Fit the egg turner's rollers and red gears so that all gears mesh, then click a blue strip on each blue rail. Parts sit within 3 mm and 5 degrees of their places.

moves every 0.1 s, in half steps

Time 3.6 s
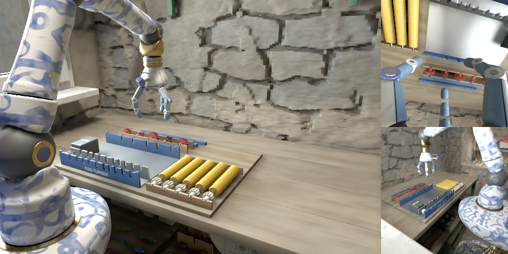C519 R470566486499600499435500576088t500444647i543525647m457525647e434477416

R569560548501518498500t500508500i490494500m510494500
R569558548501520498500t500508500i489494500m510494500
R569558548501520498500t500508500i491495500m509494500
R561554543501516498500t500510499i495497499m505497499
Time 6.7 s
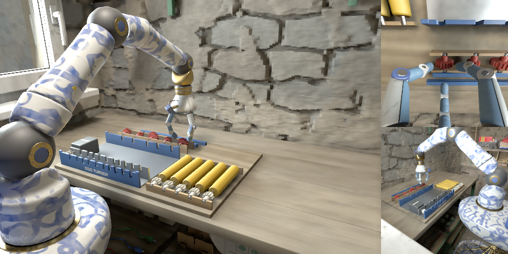C519 R491591501499600499451500587051t500466647i529517647m471517647e450498438

R501532498
R501518498
hold
hold
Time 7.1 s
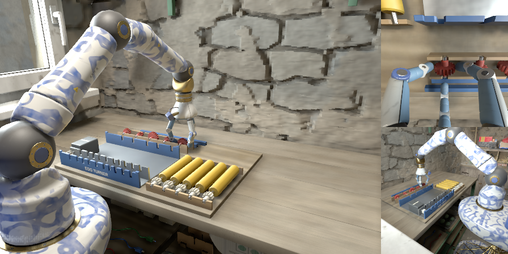C519 R491596501499600499451500587051t500466647i529517647m471517647e451500439

Rt500503500i497499500m503499500
Rt500505500i495497500m505497500
Rt500505500
Rt500505500i496497500m505497500
Rt500501500i500499500m505497500
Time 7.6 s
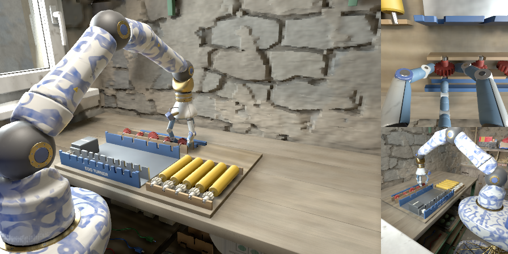C519 R491596501499600499451500587041t500471647i525515647m476514647e451500439

Rm505497500
Rt500499500m505497500
Rm505497500
Rm505497500
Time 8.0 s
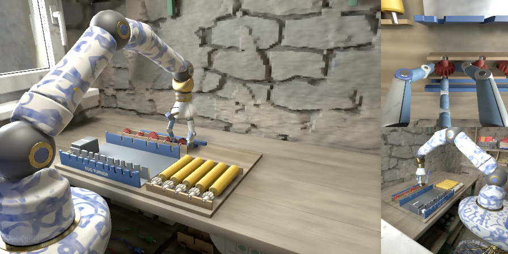C519 R491596501499600499451500587038t500470647i526515647m482510647e451500439

Rm505497500
Rm505497500
Rm505497500
Rm505497500
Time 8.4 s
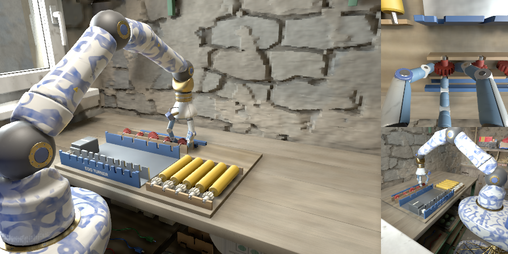C519 R491596501499600499451500587034t500470647i526514647m487508647e451500439

Rt500505498i495498498m504498497
Rt500508497i490495496m507496495
Rm507496495
hold
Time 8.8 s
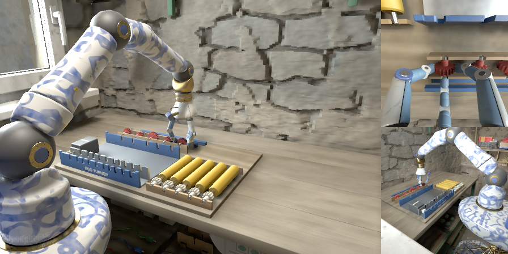C519 R491596501499600499451500587031t500472646i524514646m488507646e451500439

Rm507496496
hold
Ri493494498
hold
hold
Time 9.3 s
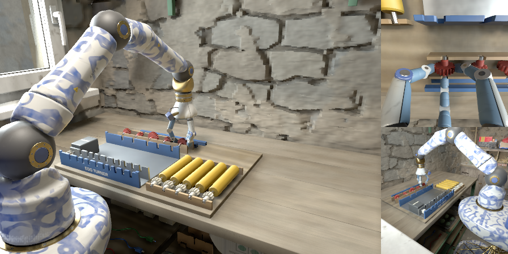C519 R491596501499600499451500587031t500472646i524514646m488507646e451500439

R500498500
R501492503
R502472501
R497452498
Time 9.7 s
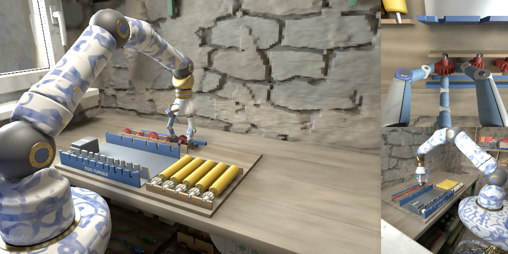C519 R491593501499600499451500587031t500472646i525514647m488507646e450499438

R478442486
R458448473501500503500
R437468458502500504500i491494497
R420490447t500508498i490493496m508496496
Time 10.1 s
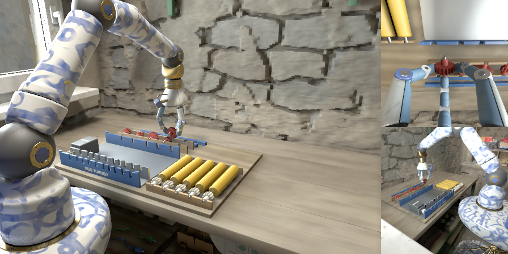C519 R480583494498600501451498587031t500472646i524514647m488507646e445489431

R412498445501500503500i489493496m509495496
R413500443500500504500t500509497i489492495m510495495
R413500443501500506500m509495495
R413500443501500506500
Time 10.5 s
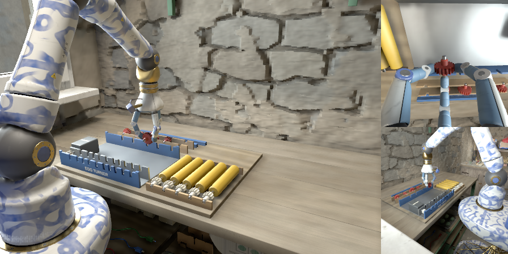C519 R461583481496600503451496587030t500472646i524513646m489507646e435478419

R415500444500500504500
R415500444500500504500
R413500443500500504500
R414500446500498504500
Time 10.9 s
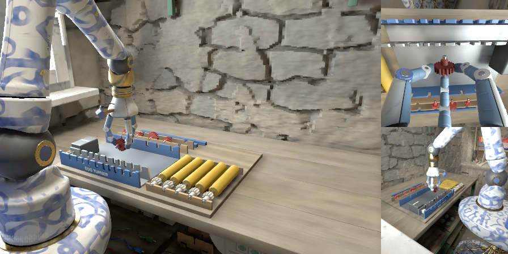C519 R444583470494600503452494587030t500472646i524513646m489507646e427472406

R424502452500500504500
R436506460501500503500
R459516474501500503500
R485520490t500508498i491493496m507496497
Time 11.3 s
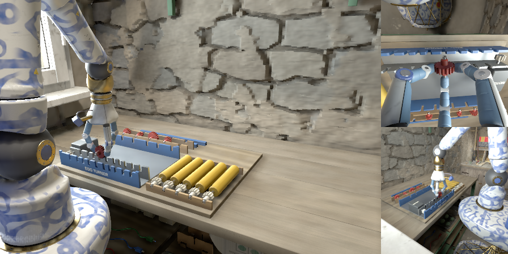C519 R430586461492600504452493587030t500472646i524513646m489507646e423469399

R497514498t500507498i492494497m506496497
Rt500506498m505497498
hold
hold
hold
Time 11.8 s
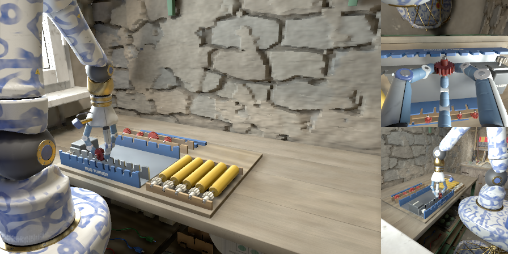C519 R430587461492600504452493587031t500472647i524513646m488507646e423469400

hold
hold
R502510501499498502500
R503522502496498502500
R503524502496500502500
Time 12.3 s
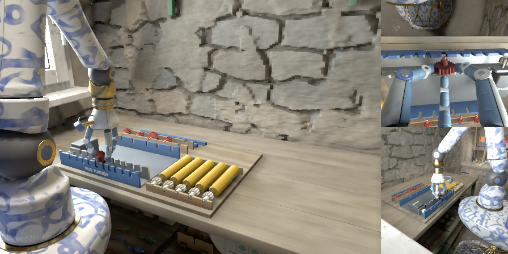C519 R430590461490600502451494587031t500472647i524513646m488507646e424470402

R500520500
R498516499
R500514500t500505499i494496498m504497498
R500510500t500502499i498498499m501499499
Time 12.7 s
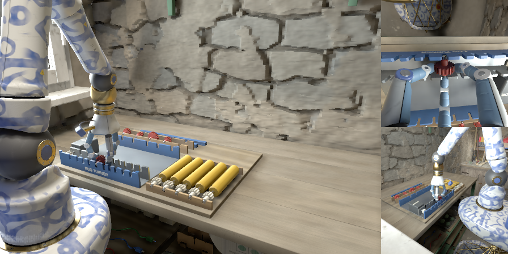C519 R430594461490599502451494587031t500471647i524514647m488506646e425471406

R500504500t500499500i501500500m500501500
Rt500499500i501501500m499501500
R500500500t500498500i502501500m498501500
Rt500498500i502501500m498501500
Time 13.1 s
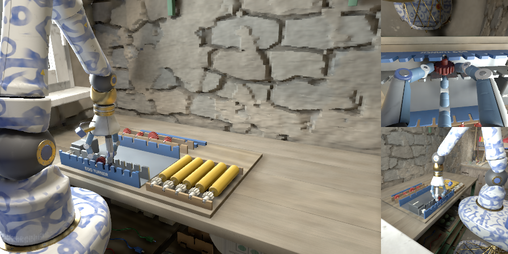C519 R430594461490599502451494587035t500469647i526515647m487508647e425471406

Rt500495500i504502500m494504500
Ri503502500m489507500
Rt500499500i501501500m487508500
Rt500502500i499500500
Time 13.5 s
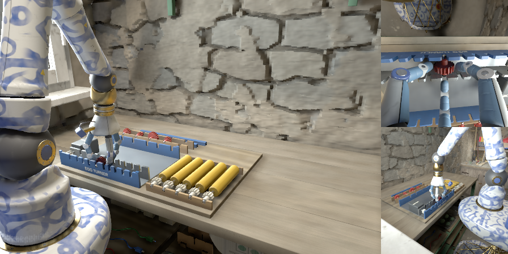C519 R430594461490599502451494587049t500465647i529517647m475514647e425471406

R503490499m495503500
R504468500
R509454515
R516462550499500497500
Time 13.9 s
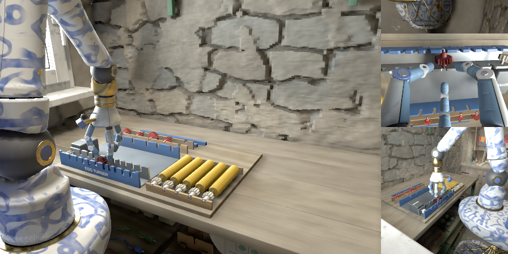C519 R431588463490599502451493587049t500467647i528516647m472516647e424470403

R524478579498500496500t500505500i496498500m504498500
R526490594498500496500t500506500i495497500m504497500e507526568
R527496600500500496500t500506500m504497500e507532575
R526498601500500496500t500506500i495497500m504497500e510536575
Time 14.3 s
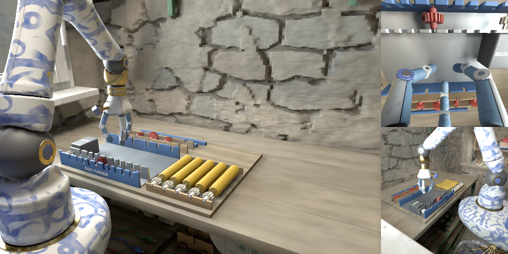C519 R437585485493600500451497587038t500474647i524514647m476513647e426476417

R527498600500500496500t500501500i499499500m501500500
R527498600500500496500t500505498i494497498m505497498
R527496600500500496500t500501500i499500500m501500500
R527496600500500496500t500504499i496498499m504498499
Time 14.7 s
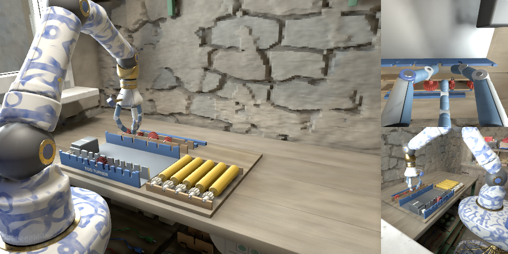C519 R443584507496600498451499587031t500477646i520512646m479512646e429486433

R525498596502500497500t500506498i493496497m507496497
R521500587502500497500t500499501i500500501m500500501
R517504567502500497500t500497501
R511514540502500497500i504502502
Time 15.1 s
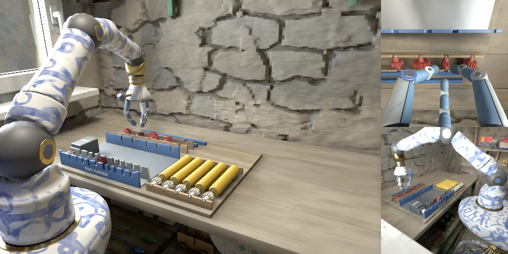C519 R447585524498600498451501587028t500478646i519511647m481511646e432500446

R505518515
R502510504
hold
R500500500
hold
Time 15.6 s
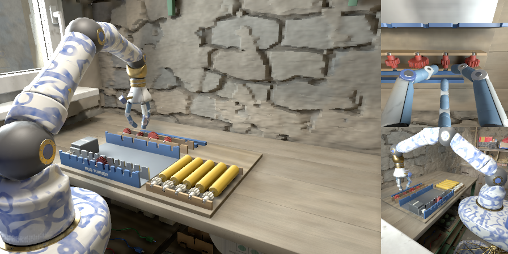C519 R448587525499600499451500587030t500477646i520512647m480512647e432503448

hold
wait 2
R497520501
R496540500
R497542498
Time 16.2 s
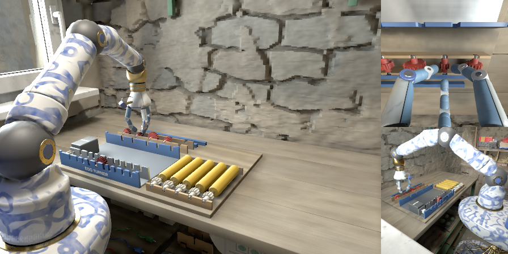C519 R447592525499600499451500587030t500477646i520512647m480512647e432504449

R498532499
R498518499
hold
hold
Rt500502500i497498500m503498500
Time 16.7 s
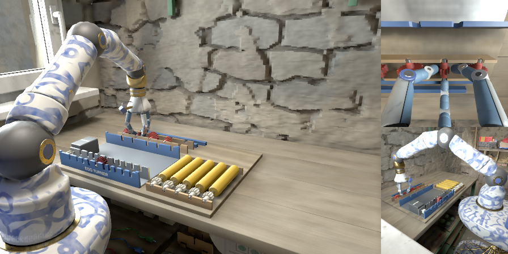C519 R447596524499600499451500587030t500477646i520512647m480512647e432505450

Rt500505500i495497500m505497500
hold
Rt500505500i495497499m501499499
Rt500501500i499499499m502499499
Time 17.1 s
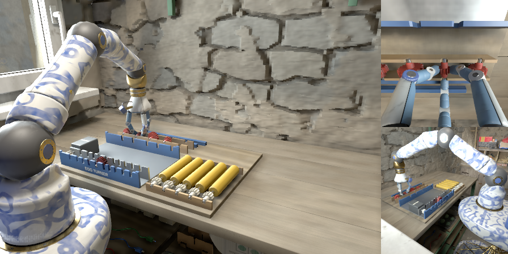C519 R447596525499600499451500587023t500481647i516509647m482510647e432505450

Rt500504498i495497497m507496497
hold
hold
R502498501
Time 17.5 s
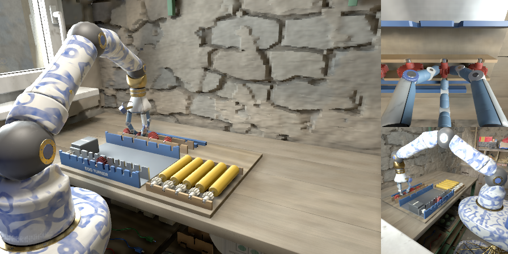C519 R447596525499600499451500587021t500481647i515509646m483510647e432505450

R502492501
R500470500
R499450490
R495456452499500502500
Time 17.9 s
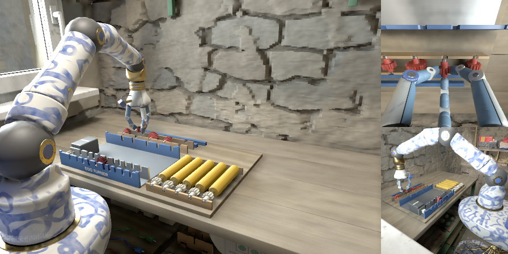C519 R447589523499600499451500587021t500481647i515509646m484509647e432503448

R492476415
R489486397501500503500
R490492392500500504500t500505498i495497498
R491496390i494496497m507496497
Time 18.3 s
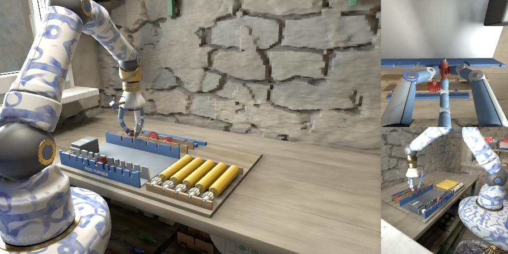C519 R445586503497600500451499587021t500481646i515509646m484509647e430486433

R489496389496500502500t500506497
R489496389496500502500
R489496389498500503500
R489496389498500503500t500505498
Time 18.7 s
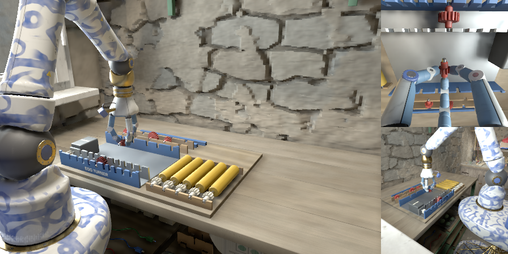C519 R442585476495600500451498587020t500482646i515509646m484509647e428475415

R491496390498500503500
R492496400495500504500
R493498413
R496508443
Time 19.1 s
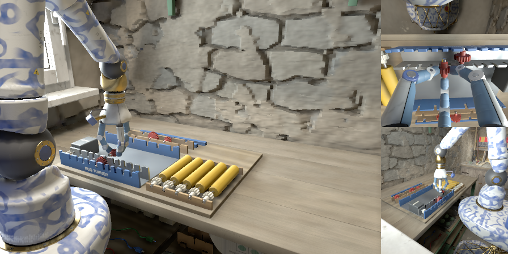C519 R441585455493600498451498587020t500482646i515509646m484509647e425469399

R498514470499498502500
R499512490i495497498m505496498
Rt500504498i496497498m504497498
R500500500t500504499
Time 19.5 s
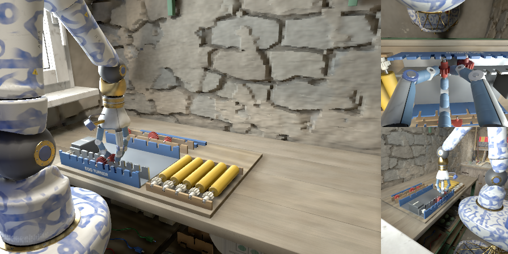C519 R440587453493600498451498587021t500481646i515509646m484509647e425469398

hold
hold
hold
hold
R503510502498502499500
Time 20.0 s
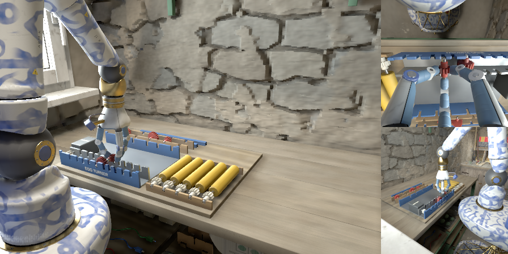C519 R440587453493600498450498587021t500481647i516509646m484509647e425469398

R506520501498504499500
R504522500
R500520500
R500516500
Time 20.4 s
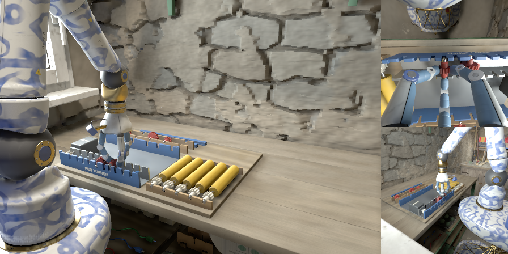C519 R441591453493600497452499588021t500481647i516509646m484509647e426470402

R500514500t500503499i497498499m503498499
R500510500t500501500i499499500m501499500
R500504500t500499500i501500500m499500500
Rt500499500i501501500m499501500
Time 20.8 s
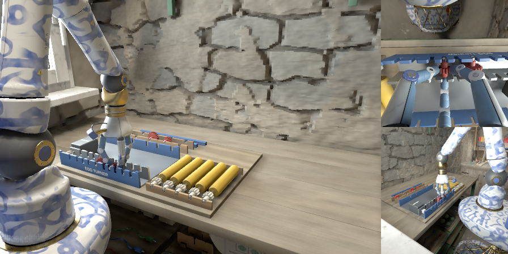C519 R441594453493600497452499588022t500480647i516509647m483509647e427471404

Rt500498500i502501500m498501500
R500500500
Rm498501500
Ri501501500
hold
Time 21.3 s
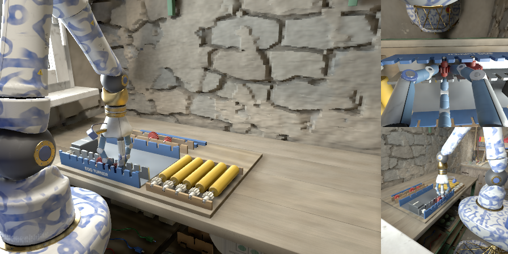C519 R441594453493600497452499588027t500478647i518510647m481511647e427471404

R502486501
R503462502
R508456514500508500500
R513466536501522498500
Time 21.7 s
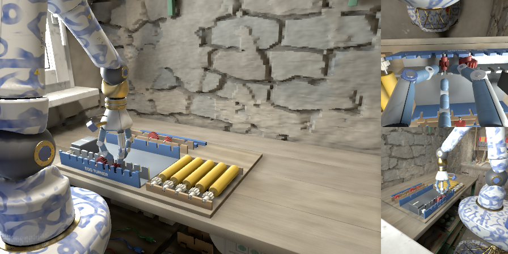C519 R442589454493600498453499588028t500478647i519511647m481511647e425470400

R517482556500530496500t500495500i504502500m497502500
R519492564500532496500t500490500i509505500m492505500
R518496566502534497500t500487500i511507500m489507500
R519498564503536495500e500516545
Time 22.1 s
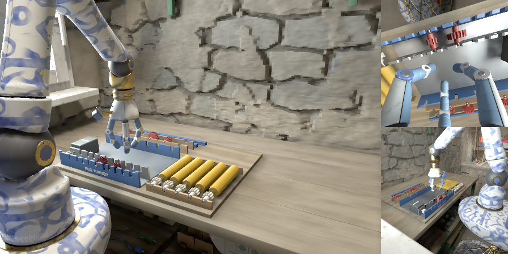C519 R446585468495600499477500597045t500469647i526515647m474515647e427472408

R519498564503534495500i505503500
R519498564505534496500
R519498564505534496500
R519496564504534498500
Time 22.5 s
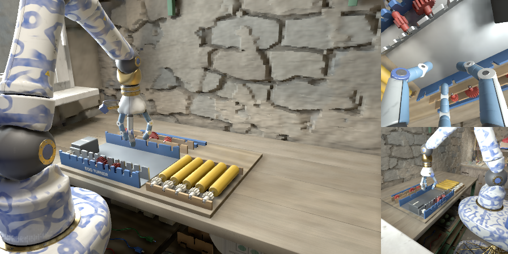C519 R450584482499600502504498600055t500464647i531518647m469518647e427476418

R519498564504534498500
R519498564505534496500
R519498564507534497500
R519498564507534497500
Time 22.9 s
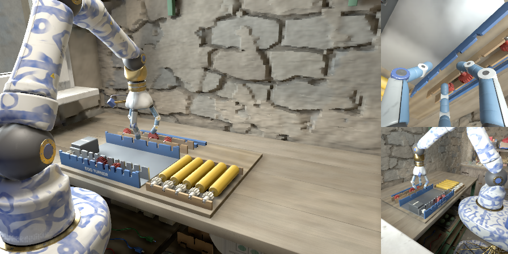C519 R454584497501600504530495595056t500464647i531518647m469518647e428482427

R517498560507532497500
R514500553506528499500
R512506538503522499500
R508516521503512499500
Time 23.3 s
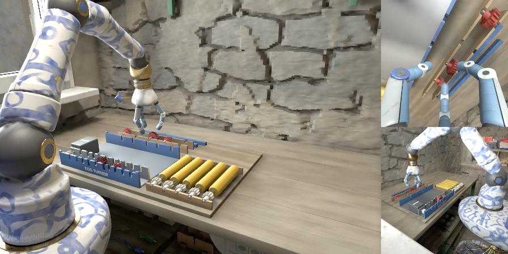C519 R458584509503600506550493587056t500464647i531518647m469518647e428488435

R505516508503504499500
hold
hold
R500500500
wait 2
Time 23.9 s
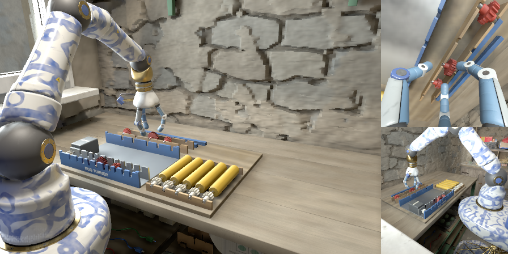C519 R458587510504600507551492586056t500464647i531518647m469518647e428489437

hold
hold
R499520502
R501540503
R501542503
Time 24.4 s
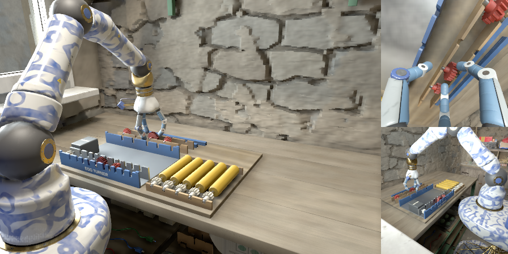C519 R458591510504600507551492586056t500464647i531518647m469518647e429491438

R499534502
R499520502
hold
R500498500
Rt500504500i497498500m503498500
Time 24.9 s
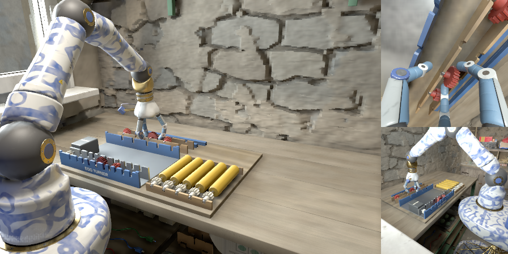C519 R458596510504600507551492586056t500464647i531518647m469518647e429493440

Rt500506500i495497500m505497500
Rt500507500m505497500
Rt500507500i499500500m501499500
Rt500507499
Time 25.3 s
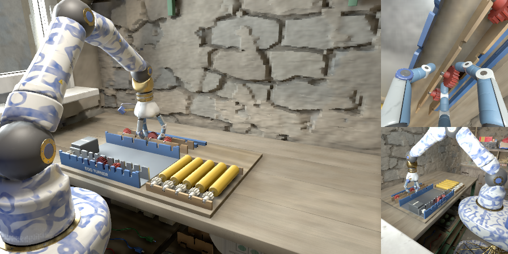C519 R458596510504600507551492586046t500472647i528516647m472516647e429493440

Rt500506499m501500499
Rt500506499m501500499
Rt500505500
Rt500504500
